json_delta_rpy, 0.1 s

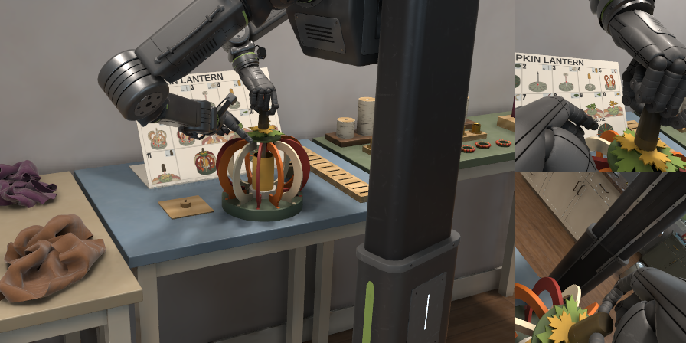R 354 -17 1034, -1 0 -100, -100 5 1, 9, tips 12 25 91, 16 54 92, 5 38 52, -8 36 47, -19 35 43. L 365 40 1005, -16 -78 -60, -92 34 -20, 55, tips 13 6 104, 13 -86 105, 5 -36 62, -8 -33 56, -18 -33 50. Base. Camera -823 1020 1472, 71 -61 -35, -65 -76 1

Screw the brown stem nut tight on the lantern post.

{"right": {"rotation": {"roll": 0.2, "pitch": 0.0, "yaw": 1.4}, "grip": 0.00}, "left": {"position": {"x": 1.3, "y": 1.5, "z": -0.4}, "rotation": {"roll": 0.0, "pitch": 0.1, "yaw": -2.8}}}
